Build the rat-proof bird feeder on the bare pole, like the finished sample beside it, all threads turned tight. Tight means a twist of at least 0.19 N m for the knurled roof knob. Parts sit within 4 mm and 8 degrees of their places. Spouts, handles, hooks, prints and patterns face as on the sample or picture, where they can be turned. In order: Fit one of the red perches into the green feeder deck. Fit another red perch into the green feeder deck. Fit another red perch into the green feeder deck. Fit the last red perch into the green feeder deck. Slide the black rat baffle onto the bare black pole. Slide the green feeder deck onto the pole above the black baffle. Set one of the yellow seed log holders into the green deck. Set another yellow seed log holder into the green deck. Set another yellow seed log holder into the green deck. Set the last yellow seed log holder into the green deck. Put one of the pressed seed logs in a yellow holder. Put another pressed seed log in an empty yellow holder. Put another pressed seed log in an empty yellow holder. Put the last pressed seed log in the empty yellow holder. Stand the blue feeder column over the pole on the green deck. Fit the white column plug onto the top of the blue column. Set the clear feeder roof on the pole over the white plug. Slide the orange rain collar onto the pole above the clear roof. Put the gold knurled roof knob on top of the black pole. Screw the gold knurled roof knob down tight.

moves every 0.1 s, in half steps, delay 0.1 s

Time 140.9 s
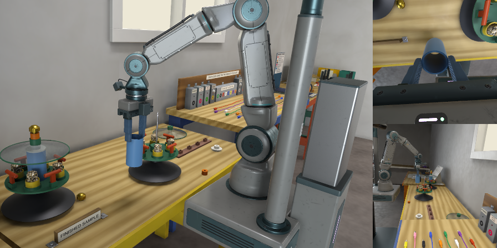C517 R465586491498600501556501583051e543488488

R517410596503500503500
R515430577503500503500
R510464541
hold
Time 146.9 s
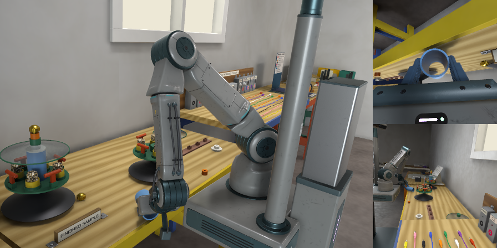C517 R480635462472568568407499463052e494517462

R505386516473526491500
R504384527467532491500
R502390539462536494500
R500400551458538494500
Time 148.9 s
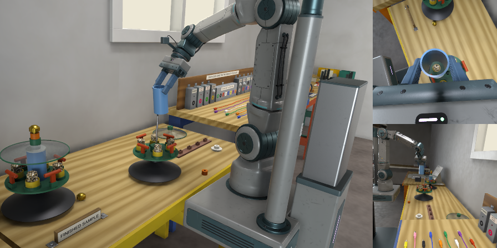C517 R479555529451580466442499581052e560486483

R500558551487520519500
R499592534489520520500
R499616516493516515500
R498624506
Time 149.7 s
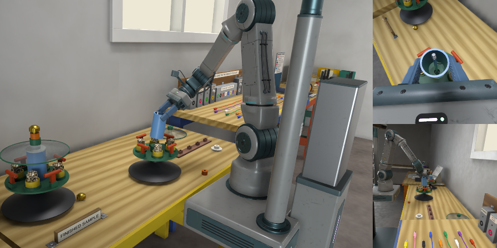C517 R479587542432566469457499590052e550489503

R500518500
hold
hold
hold
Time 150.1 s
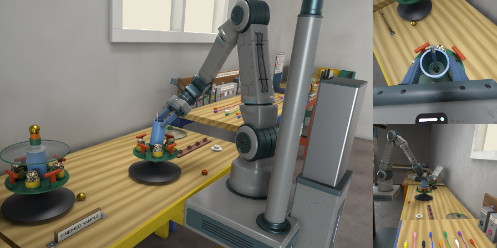C517 R479592542432566469457499590052e548490507

R500502500
R500506500501500496500
R496508499
R493506496
R491504495501500498500
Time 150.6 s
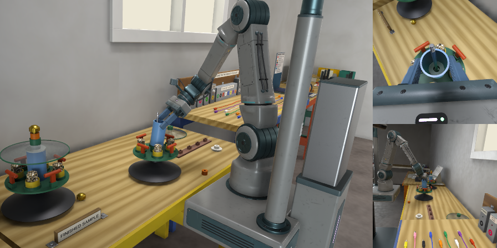C517 R479593542433568469457499590052e547490507

R493508496502500494500
R495510496504500495500
R494512498504500495500
R496512499502500494500
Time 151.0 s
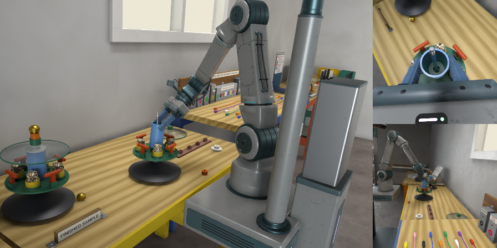C517 R477595541436571471457499590052e547490506

R496512499503500492500
R497512497502500494500
R499512497504500495500
R500514500
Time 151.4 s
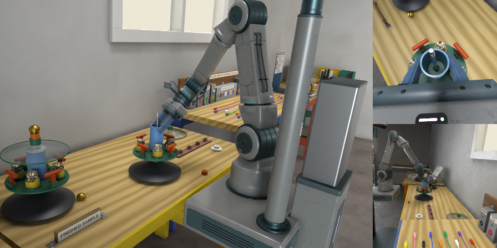C517 R477597541439574472457499590052e545490506

R500512500501500498500
R500508500
hold
hold
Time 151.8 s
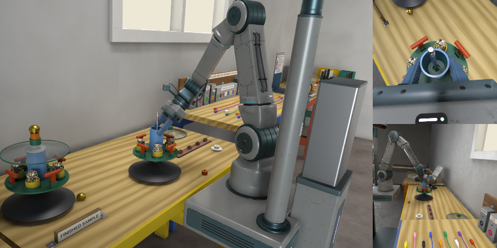C517 R476599541440575472457499590052e545491507

R502500501500500500510
R502500501500500500508
hold
hold
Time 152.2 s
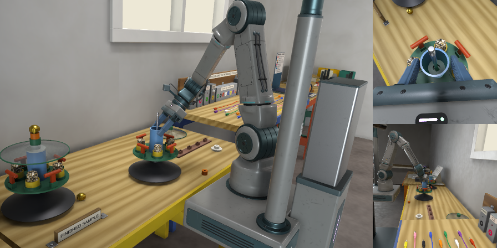C517 R477600541440575472457499590060e545491508

hold
R507490504
R518478510
R541462524501504496500
R561454539503508492483
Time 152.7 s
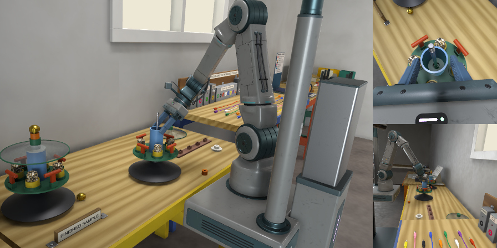C517 R478598542440575472457499590060e546490506

R578466562506510487500
R590490578508514482500
R592518590508516477500
R589536595509520473500
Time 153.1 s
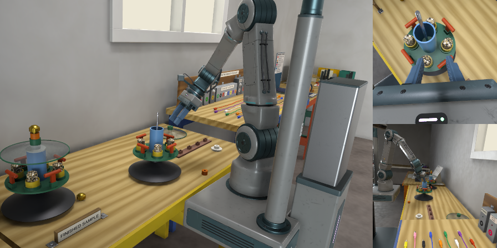C517 R495592555446582481465499594043e551488502

R584552595508520471500
R579560594508522469500
R577566591508522469500
R575566590506522468500
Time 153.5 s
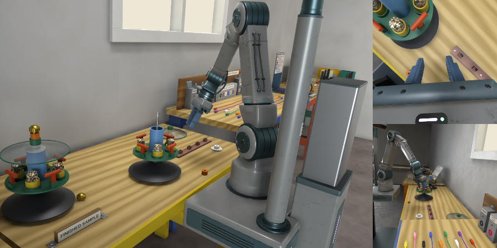C517 R512602574461592492479500598043e549491511

R575568590504522468500
R575566590504522468500
R577564591504522470500
R577562591503520472500
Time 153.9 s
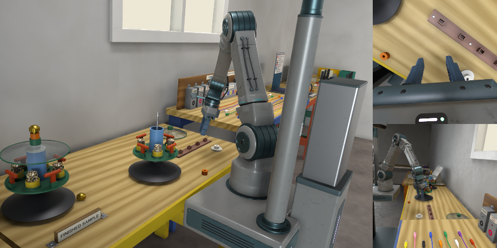C517 R527615592481598499494500600043e543498525

R577556593502518475500
R575550590501514479500
R565546576501510485500
R550548559501508490500
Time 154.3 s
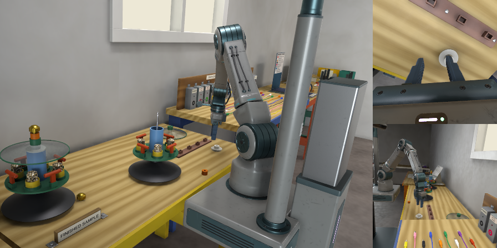C517 R542625610497600501505500600043e538509541

R527542534
R511534516e492526523
R501518503
R498508499
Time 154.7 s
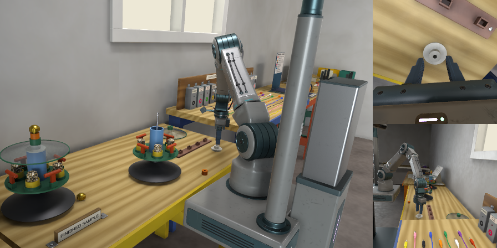C517 R548633616499600501508499600043e538517549

hold
hold
R500510500
R500522500
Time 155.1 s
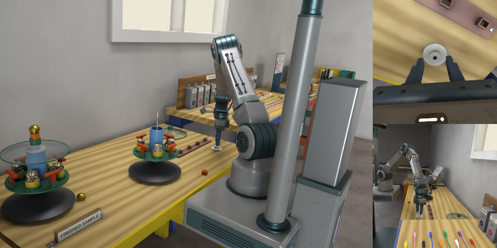C517 R547634616500600501507499600043e537518550

R500528500499500497500
R499524502
R497516501
R500510500
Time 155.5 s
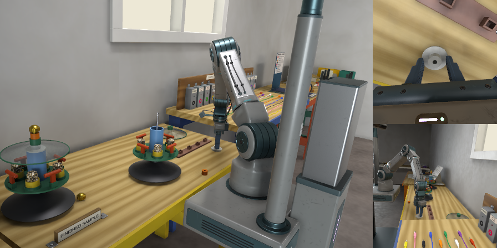C517 R547639616501600501507499600043e537521552

hold
hold
hold
R500500500500500500468
hold
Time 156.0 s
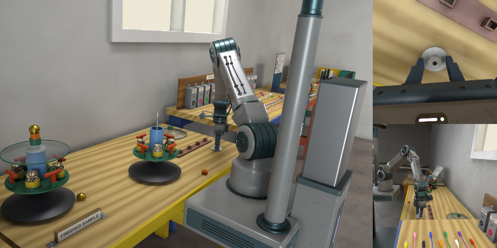C517 R547640616501600501507499600043e537521553

hold
hold
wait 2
R498484499
R496464494
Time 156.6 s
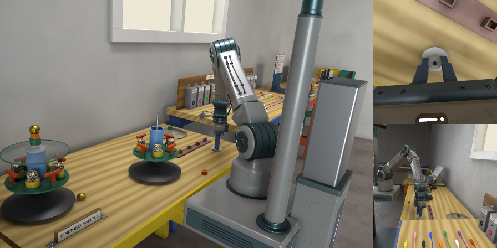C517 R547640616501600501507499600025e537521553

R480436479
R463418460
R446408442
R436410432
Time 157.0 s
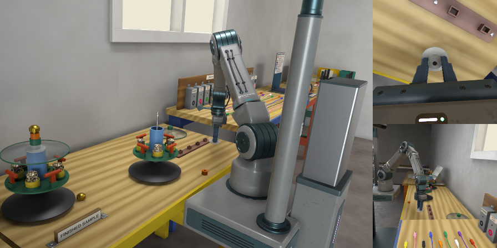C517 R542626611500600501508499600025e536514545

R430412426
R426416425
R427418423
R427420423
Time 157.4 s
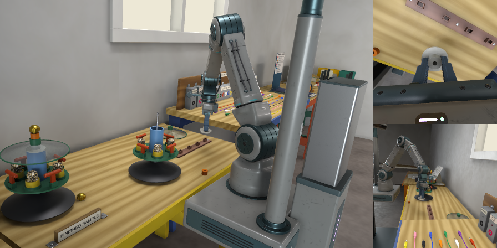C517 R528609596500600501508499600025e534501526

R425420422
R423422420
R423424420
R423424420
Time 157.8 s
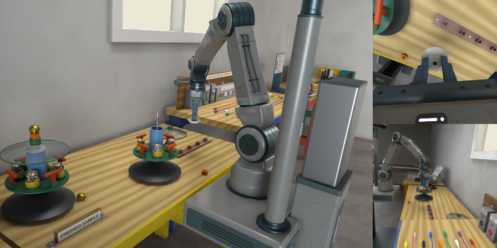C517 R513593580500600501508499600025e537493509

R423426420
R422428417
R421434415
R419438414
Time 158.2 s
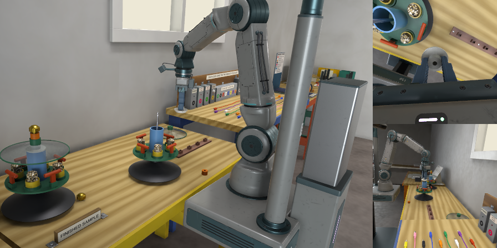C517 R498579564500600501508499600025e544489497

R421452415
R427468417
R439490429
R456508448
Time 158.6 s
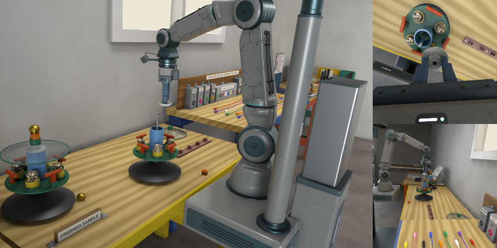C517 R483570547500600501508499600025e547487492

R476522471
R489524488
R499516497
R500506500
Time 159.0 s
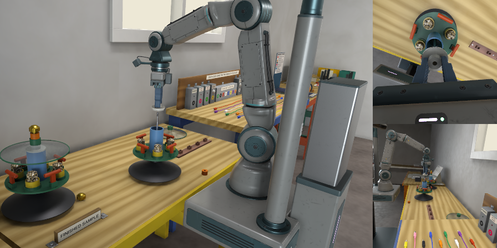C517 R478573541500600500508500600025e545488491

hold
hold
R500502500
R500504500
R500508500
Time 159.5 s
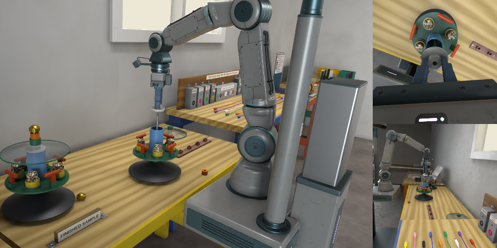C517 R478574541500600500508500600025e545488491

R500510500
R500512500
R500512500
R500508500
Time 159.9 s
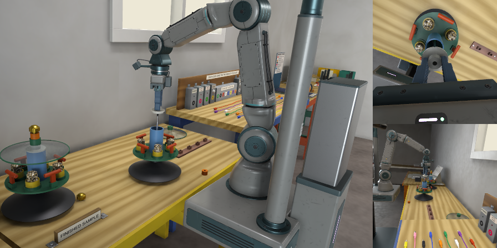C517 R478576541500600500508500600025e544488491

hold
hold
R500512500
R500528500
R500550500
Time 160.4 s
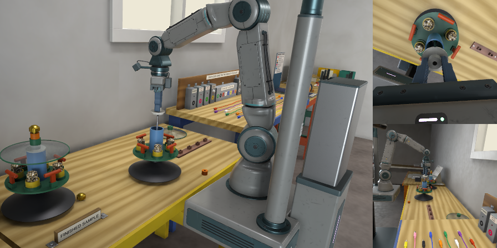C517 R478578541499600500508500600025e544488492

R500562500
R500556500
R500542500e479504499
R500528500
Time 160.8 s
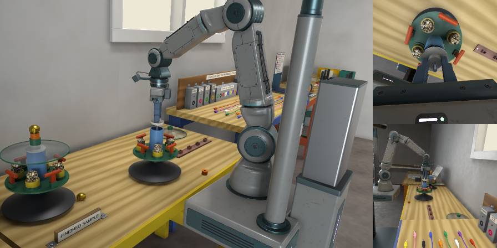C517 R478589541500600500508500600025e539489494

R501522498
R500512500
hold
hold
